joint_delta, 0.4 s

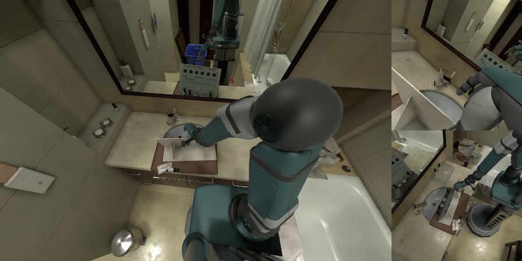R joints -37 13 143 -22 22, 397 291 1129, 2 30 -96, 93 34 12, 52, tips 15 1 125, 15 93 126, 6 44 74. Torso joints 813. Base. Head 8 55. Camera 11 183 1755, 57 8 -82, 14 -99 0

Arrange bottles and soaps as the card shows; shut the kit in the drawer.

R404555486519376510t500493499i500506499m500500500 B500500500 E500500
